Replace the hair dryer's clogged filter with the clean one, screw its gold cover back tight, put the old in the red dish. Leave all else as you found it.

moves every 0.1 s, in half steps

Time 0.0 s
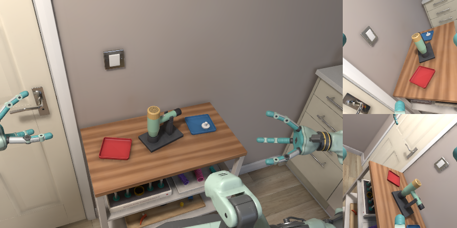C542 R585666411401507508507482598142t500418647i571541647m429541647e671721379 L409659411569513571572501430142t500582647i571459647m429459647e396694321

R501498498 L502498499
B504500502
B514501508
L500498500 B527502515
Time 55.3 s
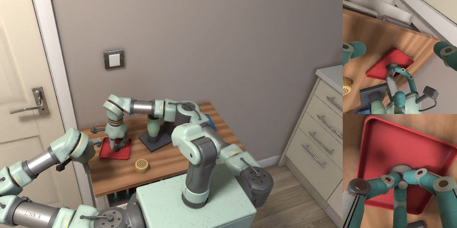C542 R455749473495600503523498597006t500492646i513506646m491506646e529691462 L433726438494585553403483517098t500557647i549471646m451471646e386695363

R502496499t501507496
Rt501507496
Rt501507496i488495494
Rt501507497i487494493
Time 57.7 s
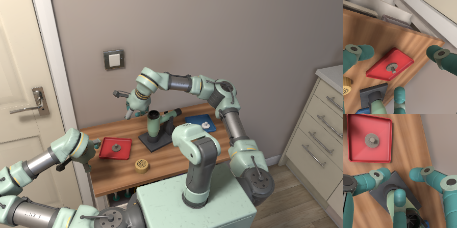C542 R474704481468590531546486588029t500477646i520512647m481511647e561670471 L433726438494585553403483517078t500547646i541477647m460476647e386695363

R603410540510520509500
R612426545506522502500e590464495 L512496501498498499500
R619442549502522499500 L524496504495494497500
R627466551501522496500 L544498508489490493500
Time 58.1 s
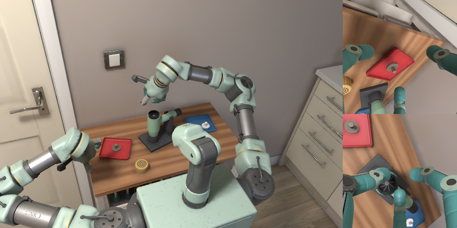C542 R492692488469587539557484581029t500477646i520512647m481511647e576663470 L434726438494585552403484516078t500547646i541477647m460476647e386695365

R630486554501522496500 L561500512484486491500
R630510554502522494500 L583504516476482487500
R629530553502522494500 L600506521471476486500
R623546552500522494500 L614512522467472485500
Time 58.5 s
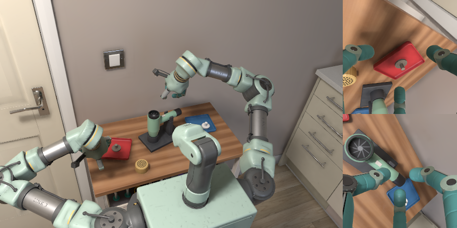C542 R512692497476587543566482573029t500477646i520512647m481511647e593663469 L446727441495591541401491508078t500547646i541477647m460476647e392693381

R619560549495522495500e583546493 L622514525465470484500
R612570547488522492500 L626520526464468486500
R606580545478522490500 L624522525464468488500
R598586543470520488500 L614524522467470491500
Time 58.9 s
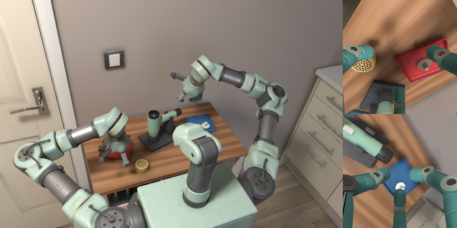C542 R531703505485590540574483566029t500477646i520512647m481511647e606670467 L466731445497598521400499491078t500547646i541477647m460476647e406693404

R592592541464520486500 L602526519469472492500
R585598537460520487500 L585526515475476493500
R579598536459520489500 L570524510479480494500
R570596531461518490500 L550520507485486496500e548508536
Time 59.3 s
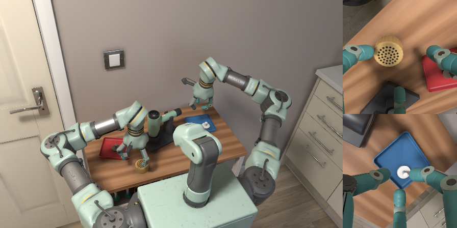C542 R546719511495598521580492560029t500477646i520512647m481511647e611676467 L481735447499600505403500477078t500547646i541477647m460476647e420696417

R563588527467516491500 L534514505490490497500e533500523
R550578522475514493500 L520508503494494498500e519496513
R541566515481512495500
R530552512486510498500
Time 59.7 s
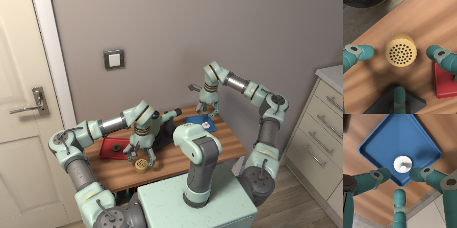C542 R556733515499600505584498553029t500477646i520512647m481511647e610682468 L486737448500600500404500472078t500547646i541477647m460476647e424695420

R521538508490508497500
R512522503
hold
hold
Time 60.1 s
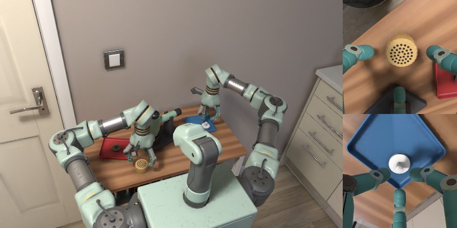C542 R559738516500600500586500551029t500477646i520512647m481511647e610684468 L486737448500600500404500472078t500547646i541477647m460476647e424696420

R501496498
hold
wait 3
R497496497 L495498497
R495496497
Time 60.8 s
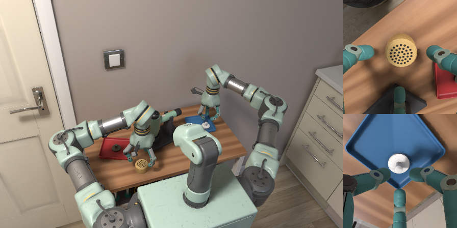C542 R559738517501600500586499551029t500477646i520512647m481511647e610684468 L485738448500600500404500472078t500547646i541477647m460476647e424696420

hold
hold
hold
R499508496 L499508496
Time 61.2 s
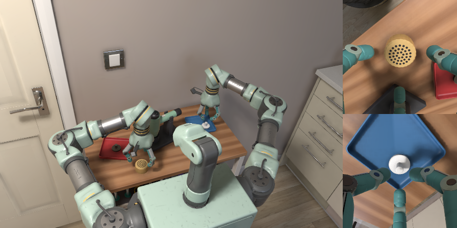C542 R558738517501600500586499551029t500477646i520512647m481511647e610684468 L485738448500600500404500472078t500547646i541477647m460476647e424696419

R499522496499500502500 L497520495t500496501i496502500m503502500
R500538494 L495534495t500495501m504503500
R500546494t500504500i497498500m504498500 L495544497t500499500i499500500m500501500
R499544496i496497500m505497500 L497548497t500496499i494503499m505503499
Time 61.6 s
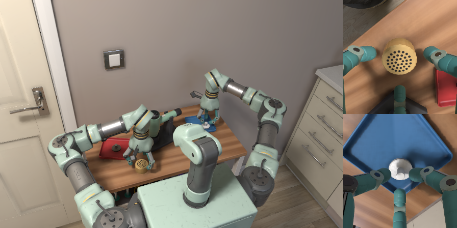C542 R558744516500600500586500551026t500479646i518511647m482510647e611687468 L485743448500600500404500472072t500544647i538478647m462478647e423699419

R499536496t500505500i496497500m505497500 L499548498t500496500i497501500m503502500
Rt500505500i496497500m505497500 L499538498t500495500i496502500m504502500
Rt500504500i495497500m505497500 L499528498t500496500i496502500m504502500
R499500498t500505500i495497500m505497500 L499516498t500495500i496502500m504502500
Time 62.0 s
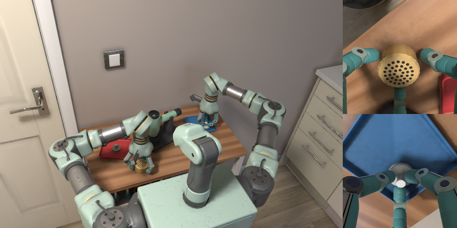C542 R558748516500600500586500551013t500485646i513508647m488507647e611690468 L485750448500600500404500472060t500538646i533481646m467481646e423704418

R499498498500502500500t500505500i495497499m505497499 Lt500495500i496502500m504502500
Rt500505500i495497499m506497499 Lt500495500i496502500m504502500
Rt500501499i497499498m503498498 Lt500495500i496502500m504502500
Rt500505497i492496496m508495495 L499498498500502500500t500495500i499501500m501500500
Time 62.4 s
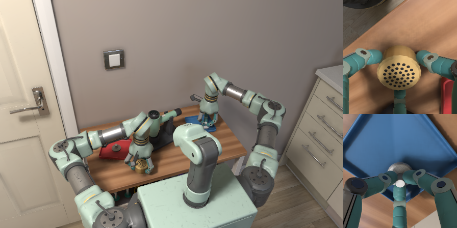C542 R558748516500600500587500550009t500487647i511506647m490505647e611690468 L485751448500600500404500472052t500533647i530483647m470482647e423705418

Rt500509495i487493493m513493492 Lt500498499i497502499m503502499
Rt500510495i486492492m514493492 Lt500495498i491505497m508505497
Rm514493492 Lt500491497i486508495m514509495
Lt500490497i486508495m514508495
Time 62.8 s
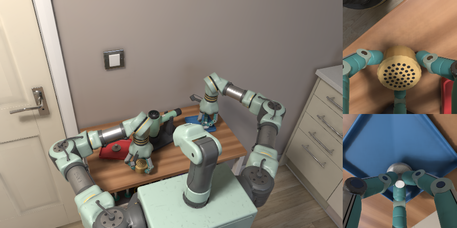C542 R558749516500600500587500550006t500488646i510506646m491505646e611690468 L485751448500600500404500473050t500532646i528484646m471484646e423705418

hold
Lt500490497
Li487507496
R499488498 L501490498
R499474498 L501476498
R495456495504500501500 L499464498504496501500
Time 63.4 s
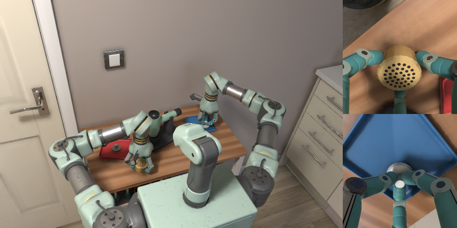C542 R558747516500600500587500550006t500488646i510506646m491504646e611690468 L485749448500600500404500473049t500532646i528484646m471483646e423704418

R488440491508496500500 L499456496508488500500
R477422484516490502500 L499450498513478499500
R466408479524484502500 L498442499518470496500
R457398474532482504500e508466494 L496438501520464495500
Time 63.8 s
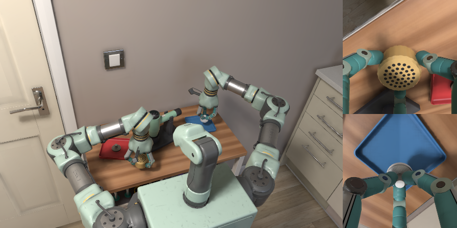C542 R554735514498600509584496554006t500488646i510506646m491504646e612684467 L485741448500600507408503462049t500532646i528484646m471483646e422700418

R450394470538482504500 L493434502522462494500
R444394468540482507500 L493434504522462494500
R437396464542480507500 L492434506523462492500
R427400462539478508500 L492434508523462492500
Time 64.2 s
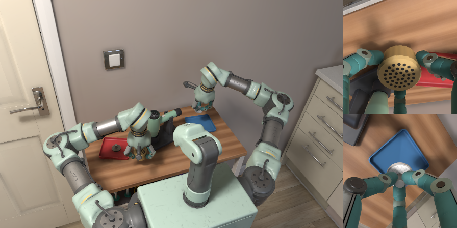C542 R545718510493595531578486561006t500488646i510506646m491504646e613678466 L484731449501598520418512444049t500532646i528484646m471483646e420696417

R418404457533478509500 L492434508523460490500
R409412455519478507500 L492432508524460488500
R399420452498478499500 L492434508524462488500
R393434452481478493500 L491436510523464485500
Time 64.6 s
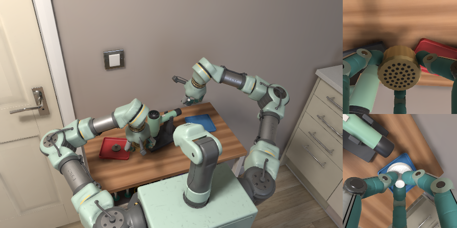C542 R530704504486592538570482569006t500488646i510506646m491504646e607671467 L482720452502594533433525430049t500532646i528484646m471483646e419692416

R389448451468478487500 L492440508520466487500
R387464451463478484500 L492446506518470486500
R387476451462478481500 L495452505516474488500
R393490452466480480500 L495462503513480491500
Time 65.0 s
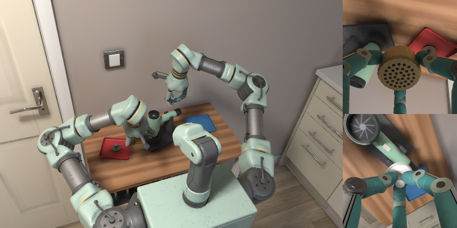C542 R512699496492598517560491580006t500488646i510506646m491504646e586661469 L481712453502591542448537423049t500532646i528484646m471483646e418688416

R400500455472482482500e363482494 L498472501510486492500
R413510460477484486500 L498482499
R426514466483486487500 L501488498503496497500
R445518475488490491500
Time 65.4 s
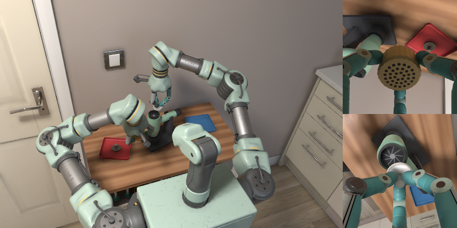C542 R498700490500600503552497585006t500488646i510506646m491504646e566658468 L481709454503589546453541422049t500532646i528484646m471483646e418687415

R465520482
R482516489
hold
R499504496500498500500
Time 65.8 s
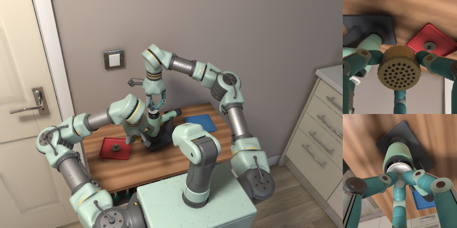C542 R495703488501600501551498586006t500488646i510506646m491504646e560659468 L481709454503589546453541422049t500532646i528484646m471483646e418687415

hold
Rt500510495m513494493
R501498498500500500500
hold
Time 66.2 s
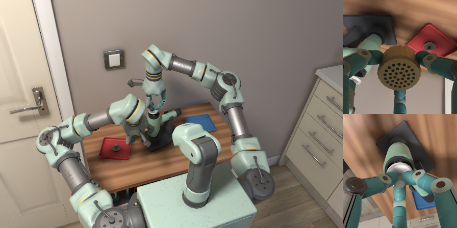C542 R494703488501600501550498587006t500489646i510506646m491505646e560659468 L481709454503589546453541422049t500532646i528484646m471483646e418687415

hold
hold
hold
R503498497 L502498499
R505498497
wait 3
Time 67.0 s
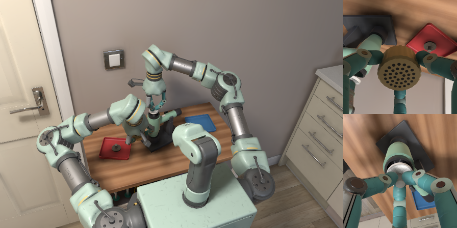C542 R495704488501600501550498587006t500489646i510506646m491505647e560660468 L481709454503589546453541422049t500532646i528484646m471483646e418687416

hold
R503502497501500498500
R503508495502500494500
R503512495
R502514494
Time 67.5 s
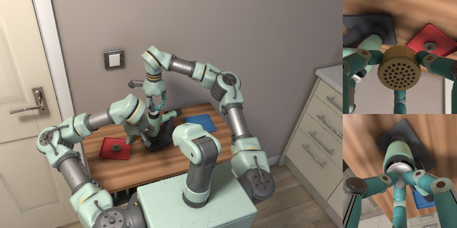C542 R495704488503600502550497587006t500489646i510506646m491505647e560660468 L481709454503589546453541422049t500532646i528484646m471483646e418687416

R501514496
R501514496
R502512499
R502512499
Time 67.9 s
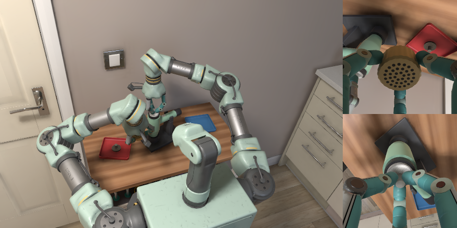C542 R495707488504600502550496586006t500489646i510506646m491505647e560661468 L481709454503589546453541422049t500532646i528484646m471483646e418687416

R502514499
R501514496
R501512496
R501508496
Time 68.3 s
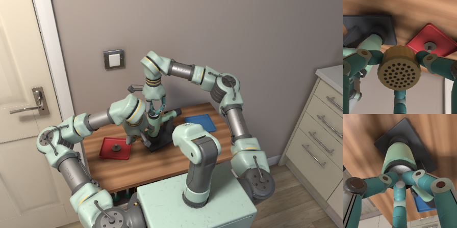C542 R495710488504600502550496587006t500489646i510506646m491505647e560663469 L481709454503589546453541422049t500532646i528484646m471483646e418687416

R502508499
L502498499
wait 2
R502504499t500504498i493496497m507497497 Lt500483494i480510492m520511493
Rt500501500i500500501m501500500 Lt500479491i474514488m526514489
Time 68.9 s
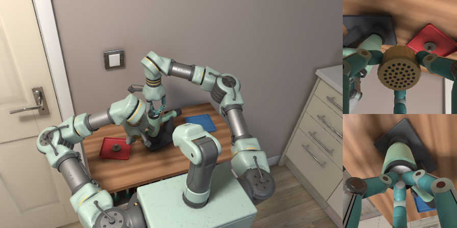C542 R495710487504600502550496587006t500489646i510506646m491505647e561663469 L481709454503589546453541422049t500531646i528484646m471483646e418687416

R502502499t500498500i501501500m499501500 Lt500479491i474514488m526515488
R502498499t500500499
R501482498t500499500i501500499m499500500 Li474515488m526516488
R502466499t500498500i502501500m498501500
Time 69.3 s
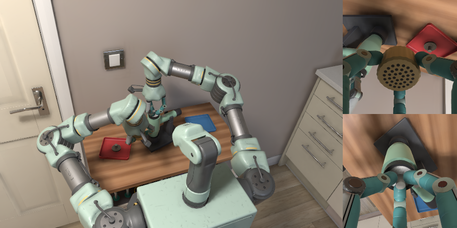C542 R495710488504600502550496587010t500487646i512507647m489506647e561663469 L481709454503589545453541422048t500530645i528483646m471483646e418687416

R515454500507504504500t500487500i510506499m488507499
R529452500512508508500t500483501i513507500m485508500
R550456505523512514500t500488501i510506500m488507500 L503490503498496499500
R568460508528514520500e596504511 L508484510494494498500
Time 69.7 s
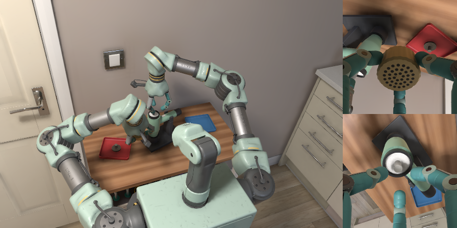C542 R499703488501600508553493584038t500472647i523513646m477513647e566659468 L481709454503589545454541422048t500530645i528483646m471483646e419687416

R584466512533518523500e617516511 L513474522488490497500
R593472515533520523500 L515466535483486495500
R605476518531522523500 L521460551477480494500
R615478521528524520500 L524456564473476493500
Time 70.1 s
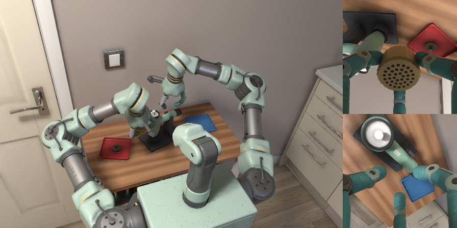C542 R513698491490596526563486576041t500471647i525514646m475514647e586661469 L483704459502593538461535415048t500530645i528483646m471483646e423682419

R625478521521528514500 L531460577471472492500
R629482522515528506500 L533464584469470494500
R624486523510528503500 L534474588468470496500
R613488520509526505500 L534482590468470496500
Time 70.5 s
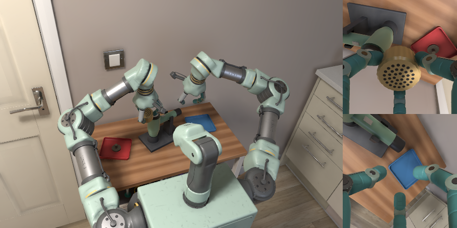C542 R533695496489592538575483564041t500471647i525514646m475514647e606662465 L489699472500598520476520405048t500530645i528483646m471483646e437673425

R595492517511522507500 L531496585470470496500
R575494512511516507500 L527506576474472497500
R554496506509512506500 L520518557480476499500e600474523
R536496504507508504500 L512526540484482500500
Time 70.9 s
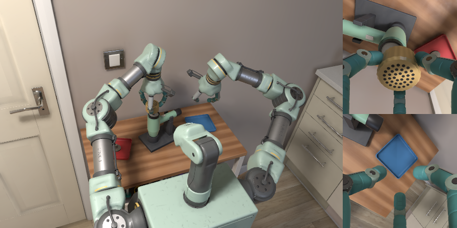C542 R547695499490589544582483555041t500471647i525514646m475514647e618665460 L494699485500600504491504400048t500530645i528483646m471483646e455667430

R518496501 L504528522
L501528511496494501500
L499520502
hold
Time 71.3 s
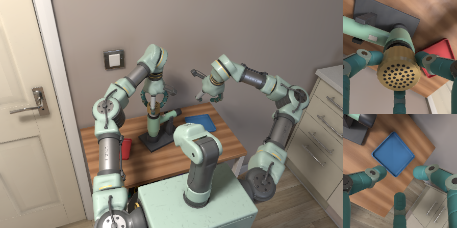C542 R549694499490588546583482553041t500471647i525514646m475514647e620665459 L495704488499600499496499400048t500530645i528483646m471483646e460667431

hold
hold
hold
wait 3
R497496497 L495498495
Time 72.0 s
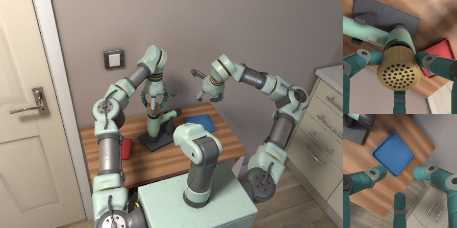C542 R550695499490588546583482553041t500471647i525514646m475514647e621665459 L495705488499600499496499400048t500530645i528483646m471483646e460668431

hold
hold
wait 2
L499498496501500498500
L497500497498500491500
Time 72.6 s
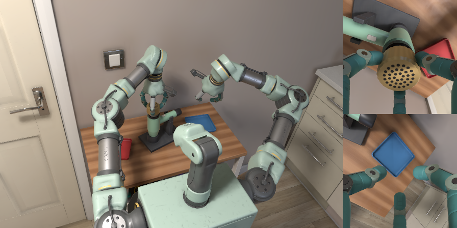C542 R549694499490588545583482553041t500471647i525514646m475514647e620665459 L494705488499600499496499400048t500530645i528483646m471483646e459668431

L497504497494500484500
L494508498491500479500
L494508500491500479500
L494510498493500486500
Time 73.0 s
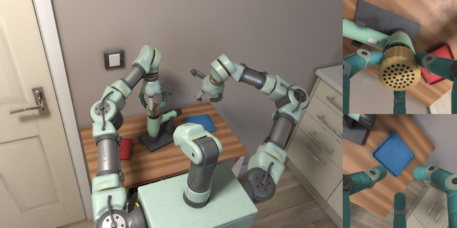C542 R549694499490588546583482553041t500471647i525514646m475514647e620665459 L494706488509599495496495400048t500530645i528483646m471483646e458670431

L499508498
L504506493
L506502491
L507500489501500502500
